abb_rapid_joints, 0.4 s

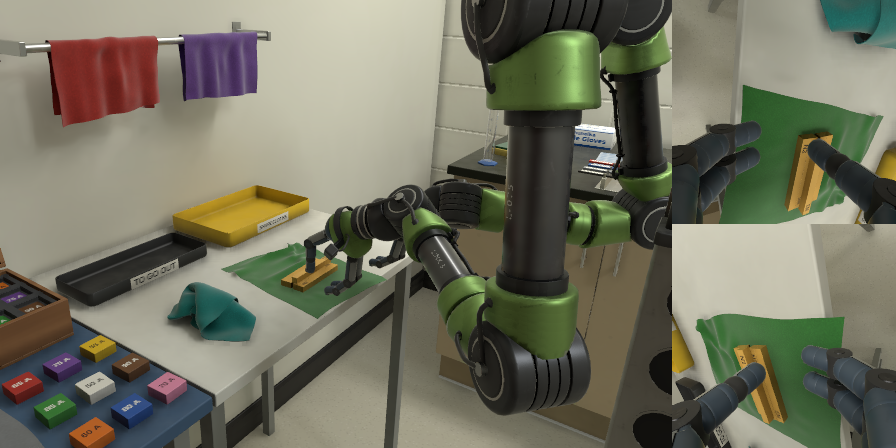R joints -35 -26 124 -60 -47 -113, 444 -110 67, 57 -1 -82, -81 15 -57, 28, tips 0 -23 146, 12 22 147, -12 22 146. L joints -41 -17 121 -52 -55 -123, 454 50 70, 49 0 -87, 87 7 49, 37, tips 0 28 146, 12 -26 147, -12 -26 147. Torso joints 660. Base. Camera -88 822 549, 52 -77 -37, -83 -56 2
T_ROB_R: MoveAbsJ [-34.6,-25.5,123.8,-59.7,-46.7,-113.1], vmax, fine, tool0;
T_ROB_R: g_MoveTo 28.4;
T_ROB_R: Set_thumb [0.0,-23.3,145.7];
T_ROB_R: Set_index [11.5,22.2,146.6];
T_ROB_R: Set_middle [-11.5,22.2,146.5];
T_ROB_L: MoveAbsJ [-41.0,-17.0,121.2,-51.9,-55.4,-123.4], vmax, fine, tool0;
T_ROB_L: g_MoveTo 36.6;
T_ROB_L: Set_thumb [0.0,27.5,145.5];
T_ROB_L: Set_index [11.5,-26.3,146.6];
T_ROB_L: Set_middle [-11.5,-26.1,146.6];
Set_torso [660.4];
Set_base [0.0,0.0,0.0];

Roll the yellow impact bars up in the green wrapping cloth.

T_ROB_R: MoveAbsJ [-45.9,-31.5,114.1,-89.0,-50.8,-79.5], vmax, fine, tool0;
T_ROB_R: g_MoveTo 30.2;
T_ROB_R: Set_thumb [0.0,-23.4,145.7];
T_ROB_R: Set_index [11.5,23.1,146.6];
T_ROB_R: Set_middle [-11.5,22.6,146.4];
T_ROB_L: MoveAbsJ [-47.6,-23.1,115.9,-68.6,-52.5,-103.0], vmax, fine, tool0;
T_ROB_L: g_MoveTo 39.3;
T_ROB_L: Set_thumb [0.0,28.1,145.5];
T_ROB_L: Set_index [11.5,-28.1,146.6];
T_ROB_L: Set_middle [-11.5,-27.7,146.6];
Set_base [-0.2,0.0,0.0];
